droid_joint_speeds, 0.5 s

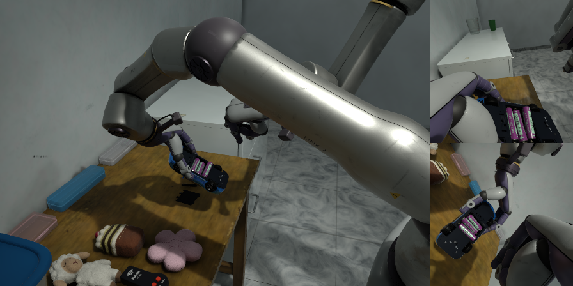R joints -44 53 115 -122 45 106, 506 157 215, 41 -29 -86, 77 61 16, 0, tips 23 48 88, 22 52 137, 5 36 99, -11 30 88. L joints 16 52 66 32 58 -64, 573 264 143, -27 -37 -89, -78 62 -2, 66, tips 18 -4 137, 26 -87 138, 6 -87 138, -14 -80 134. Camera -81 667 612, 71 -52 -47, -59 -81 0

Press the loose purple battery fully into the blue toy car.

[0.00, 0.00, 0.00, 0.00, 0.00, 0.00, 1.00, 0.000, 0.000, 0.000, 0.000, 0.000, 0.000, 0.000, 0.000, 0.000, 0.000, 0.000, 0.000, 0.20, 0.22, -0.44, -0.01, -0.17, 0.38, 0.52, 0.000, 0.000, 0.000, 0.000, 0.000, 0.000, 0.000, 0.000, 0.000, 0.000, -0.001, 0.000]
